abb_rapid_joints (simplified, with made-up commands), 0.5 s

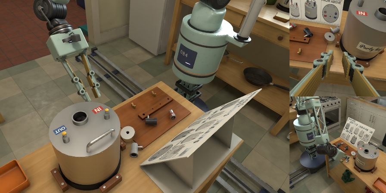R joints 15 50 101 -126 -56 33, 801 33 144, 1 69 -72, 100 0 2, 29. Torso joints 148. Camera 1094 581 720, -54 -49 -69, -73 68 9
MoveAbsJ [14.6,50.0,101.1,-126.4,-56.3,32.9], v10, fine, tool0;
g_MoveTo 29.4;
Set_torso [148.1];

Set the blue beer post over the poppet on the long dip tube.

MoveAbsJ [13.0,56.1,98.8,-130.5,-55.4,28.8], v200, fine, tool0;
